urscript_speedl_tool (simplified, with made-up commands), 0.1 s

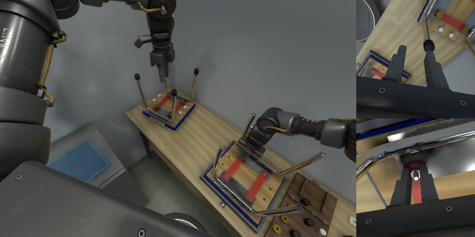R 337 687 327, 0 100 0, 69 0 -73, 14. L -58 343 525, 1 100 0, 34 0 94, 29. Base. Camera 753, 0 76 65, 100 0 0

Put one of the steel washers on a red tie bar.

right: speedl(in_tool([0.000, 0.000, 0.000, 0.00, 0.00, 0.00]), a=5)
right: rq_move(194)
left: speedl(in_tool([0.000, 0.000, 0.000, 0.00, 0.00, 0.00]), a=5)
left: rq_move(187)
set_base([0.000, 0.000, 0.00])
